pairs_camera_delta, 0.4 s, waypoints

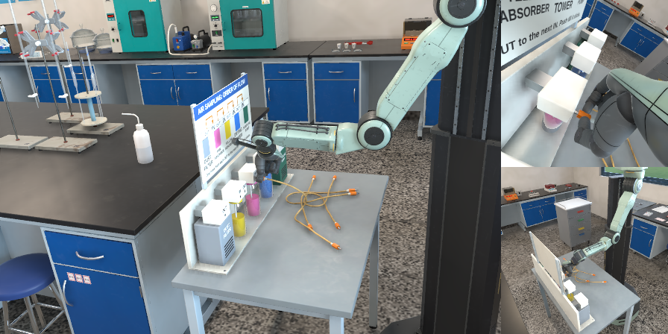R 44 49 1744, -11 90 43, 36 -37 86, 0, tips 22 43 128, 24 69 131, 8 54 76, -14 52 67. Base. Camera 895, -9 -92 -39

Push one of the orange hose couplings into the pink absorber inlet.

position x=-14 y=+0 z=+2 rotation rx=-3.5 ry=-0.3 rz=+1.5 thumb thumb_x=+4 thumb_y=+21 thumb_z=-11 index index_x=+4 index_y=-22 index_z=-15 middle middle_x=+0 middle_y=+0 middle_z=+0 ring ring_x=+0 ring_y=+0 ring_z=+0 | base forward=+0 left=+0 turn_left=+0.0
